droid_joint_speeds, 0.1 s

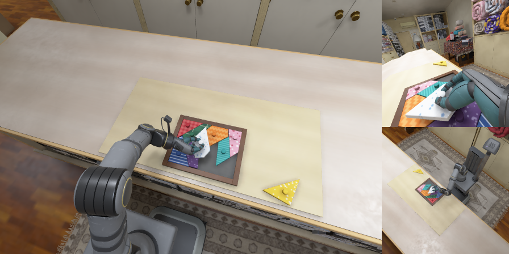R joints 2 29 16 112 105 -79 29, 487 -106 977, 64 -55 -54, -65 -76 0, 6, tips 14 27 104, 13 52 105, 6 38 53. Torso joints 545. Base. Camera 214 -198 1642, 44 20 -88, 29 -96 -7

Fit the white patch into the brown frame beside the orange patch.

[0.08, 0.13, -0.09, -0.23, 0.37, -0.30, 0.04, 1.00, 0.000, 0.000, 0.000, 0.000, 0.000, 0.000, 0.000, 0.000, 0.000, 0.000, 0.000, 0.000, 0.00]
